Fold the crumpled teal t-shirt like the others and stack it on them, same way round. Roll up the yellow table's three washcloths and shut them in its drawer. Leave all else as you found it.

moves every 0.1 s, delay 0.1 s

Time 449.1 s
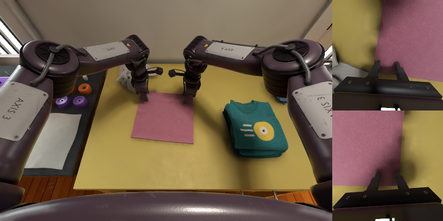C557 R525660367490599499499501600042e564558306 L477660370510599500500500400042e443559306 E500556

L499499497
hold
hold
hold
hold
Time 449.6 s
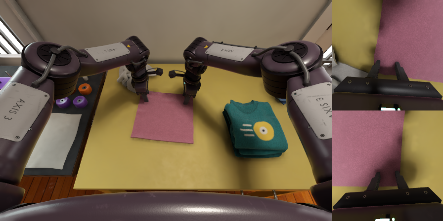C557 R525661367490599499499501600042e564559306 L477661371510599500500500400042e443559306 E500556

L500499498
hold
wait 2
R500500498 L499500498
R500501498 L499501498
R500502498
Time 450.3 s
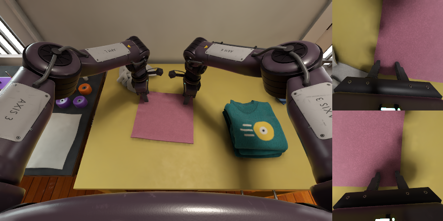C557 R525661367490599499499500600042e564559306 L477661371510599500500500400042e444560306 E500556

R500503498501501500500 L500501498
R499503499 L500502498
R500503499
R500503498500500500490 L500502498499500499490
R500503498500500500490 L500502498499500499490
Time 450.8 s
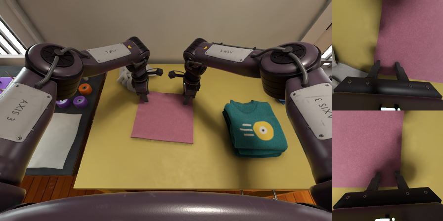C557 R525661368490599501500499600042e564559307 L477661371510599500500500400042e444560307 E500556

R500503498500500500490 L500502497500500500490
hold
L500502498500500500504
hold
R500503498500500500503
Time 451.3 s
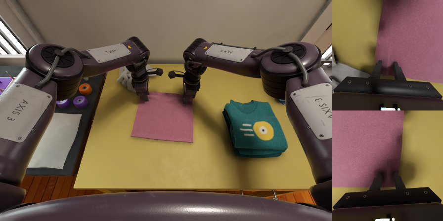C557 R525661368490599501500499600032e564559307 L477661371511599500500500400035e444560307 E500556

hold
R500502498500500500496 L499502498500500500490
L499502498500500500490
L500502497500500500490
R500503497499500500492
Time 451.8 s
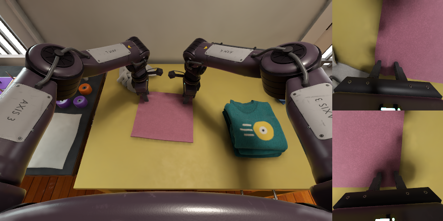C557 R525661368490599501500499600029e564559307 L477661371510599500500500400036e444560306 E500556

hold
R500502498500500500500 L499501498
hold
L500502497500500500504
R500503497500500500495 L500502497500500500497
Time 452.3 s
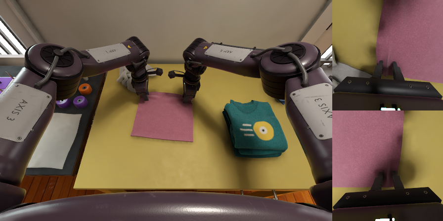C557 R525661368490599501500499600027e564559307 L477661371510599500500500400030e444560306 E500556

hold
hold
hold
hold
hold
R501503497499500500493 L500502498499500500491
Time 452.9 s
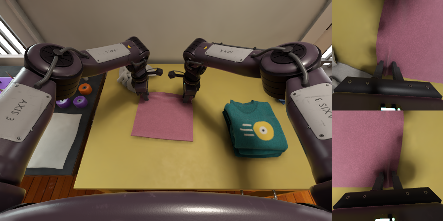C557 R525661368490599501500499600023e564559307 L477661371510599500500500400024e444560306 E500556

hold
R500503498500500500500 L500501497500500500503
hold
hold
R501503497
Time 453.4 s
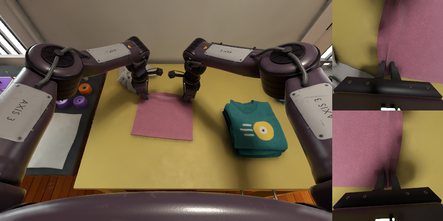C557 R525661368490599501500499600016e564559307 L477661371510599500500500400017e444560306 E500556

R501503497500500500493 L500502498500500500493
L500502498500500500491
L500501497500500500491
L500501498500500500496
L500502498500500500503
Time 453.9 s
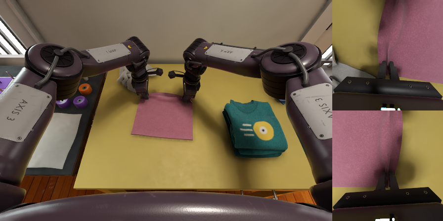C557 R525661368490599501500499600010e564559307 L477661371510599500500500400009e444560306 E500556

hold
R500503497499500500495 L500501497499500500494
R500503497499500500495 L500501497499500499494
R501503497500500500495 L500502497500500499494
hold
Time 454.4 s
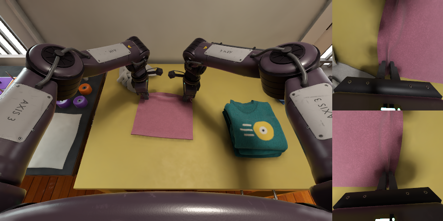C557 R525661367490599501500499600005e564559306 L477661371511599500500500400007e444560306 E500556

hold
hold
hold
R501503498500500500490
L500501497500500500490
hold
